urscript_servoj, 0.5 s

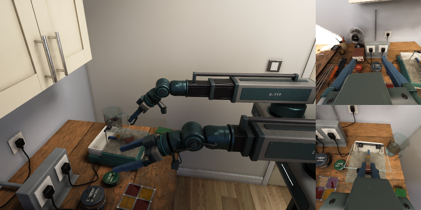R joints -6 72 75 -9 -50 14, 749 -126 241, 65 -5 -76, -9 -100 0, 15. L joints 4 3 14 -1 -25 2, 682 222 323, 90 8 -42, 9 -100 1, 80. Torso joints 794. Camera 496 663 778, 13 -86 -49, -99 -15 0
servoj([-0.1043, 0.072, 0.075, -0.1580, -0.8792, 0.2486]) # right
rq_move(209) # right
servoj([0.0779, 0.003, 0.014, -0.0251, -0.4313, 0.0396]) # left
rq_move(0) # left
set_torso([0.794])

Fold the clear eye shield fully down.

servoj([-0.0874, 0.096, 0.098, -0.0779, -1.1280, 0.1925]) # right
